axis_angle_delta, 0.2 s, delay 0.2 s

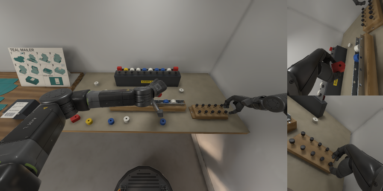R 445 -511 82, 0 5 -100, 100 -1 0, 27, tips 15 26 124, 24 68 125, 6 68 126, -10 40 66, -22 39 60. L 523 -88 153, 58 1 -82, -50 80 -34, 16, tips 15 -24 124, 15 -65 125, 7 -45 63, -10 -42 56, -22 -42 51. Base. Head 0 45. Camera 92 -3 585, 68 0 -73, 0 -100 0

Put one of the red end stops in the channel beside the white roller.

right position: 0.0 0.0 0.0; gripper: 2.7; thumb: 0.0 0.0 0.0; index: 0.0 0.0 0.0; middle: 0.0 0.0 0.0; ring: 0.0 0.0 0.0; little: 0.0 0.0 0.0
left position: -0.5 -10.5 -0.7; rotation: 0.59 -0.23 -0.77 23.8; gripper: 0.1; thumb: 0.2 -1.9 -0.5; index: 0.3 1.7 -0.6; middle: 0.0 0.0 0.0; ring: 0.0 0.0 0.1; little: 0.0 0.0 0.0
base: 0.0 0.0 0.0
